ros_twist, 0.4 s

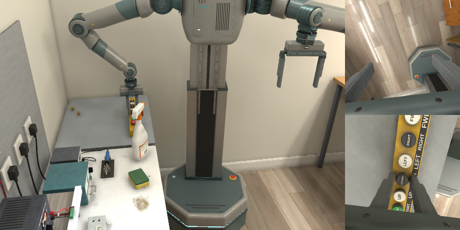R 20 -431 56, 0 0 -100, -17 98 0, 35. L 501 304 443, 0 0 -100, 0 -100 0, 128. Base. Camera 1694 -130 948, -88 -4 -48, -4 100 -1

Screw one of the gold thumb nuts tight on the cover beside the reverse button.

right_twist: {linear: {x: -0.014, y: -0.040, z: 0.067}, angular: {x: 0.00, y: 0.00, z: 0.14}}
right_gripper: {position: 0.035}
left_twist: {linear: {x: 0.000, y: 0.000, z: 0.000}, angular: {x: 0.00, y: 0.00, z: 0.00}}
left_gripper: {position: 0.128}
cmd_vel: {linear: {x: 0.000, y: 0.000}, angular: {z: 0.000}}
